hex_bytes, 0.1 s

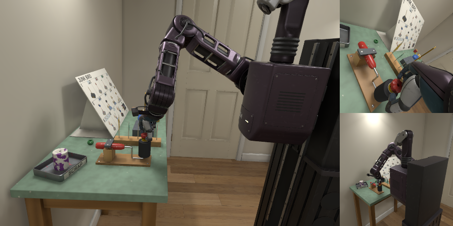R -67 305 648, 0 100 0, -43 0 90, 23, tips 13 14 90, 14 63 91, 5 36 57, -9 34 50, -18 33 45. Base. Camera 400, 2 30 95, 100 -7 0

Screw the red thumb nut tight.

8008008007FE7FD571B89800800800800800800800801811801801817800800800800800800
